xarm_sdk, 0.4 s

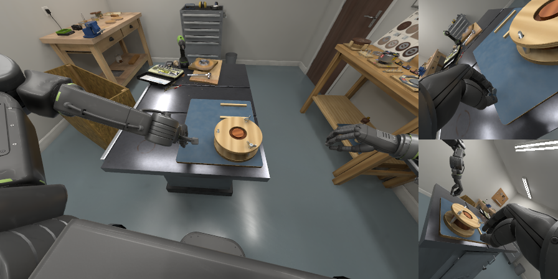R 440 -302 181, 24 52 -82, 35 74 58, 5, tips 13 31 104, 17 48 105, 3 49 105, -11 49 103, -23 51 92. L 436 170 87, 0 0 -100, -99 -11 0, 7, tips 13 -27 105, 18 -46 105, 3 -47 104, -11 -43 102, -23 -44 92. Base. Camera 127 14 516, 62 12 -78, 18 -98 0
right.set_servo_cartesian([440.4, -301.8, 181.1, 144.8, -0.5, 154.8])
right.set_gripper_position(54)
right.move_thumb(12.6, 30.6, 104.3)
right.move_index(17.4, 48.1, 105.2)
right.move_middle(3.5, 48.6, 105.3)
right.move_ring(-10.7, 49.3, 102.6)
right.move_little(-22.7, 50.6, 92.0)
left.set_servo_cartesian([436.0, 170.0, 87.3, -179.8, 0.2, -83.5])
left.set_gripper_position(73)
left.move_thumb(13.0, -26.8, 104.5)
left.move_index(17.5, -45.6, 104.9)
left.move_middle(3.2, -47.1, 104.5)
left.move_ring(-10.9, -43.0, 102.3)
left.move_little(-23.5, -43.6, 91.7)
base.move(0.0, 0.0, 0.0)

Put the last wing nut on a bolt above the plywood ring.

right.set_servo_cartesian([440.7, -302.2, 180.9, 144.8, -0.5, 154.7])
right.set_gripper_position(56)
right.move_thumb(12.8, 29.9, 104.1)
right.move_index(17.3, 48.3, 105.3)
right.move_middle(3.5, 48.7, 104.9)
right.move_ring(-10.8, 49.2, 102.6)
right.move_little(-22.6, 50.5, 92.0)
left.set_servo_cartesian([469.2, 117.8, 144.4, -180.0, 0.2, -57.1])
left.set_gripper_position(0)
left.move_thumb(12.9, -44.8, 98.6)
left.move_index(16.7, -36.6, 101.1)
left.move_middle(4.2, -42.1, 102.5)
left.move_ring(-9.9, -40.9, 101.3)
left.move_little(-23.4, -43.6, 91.7)
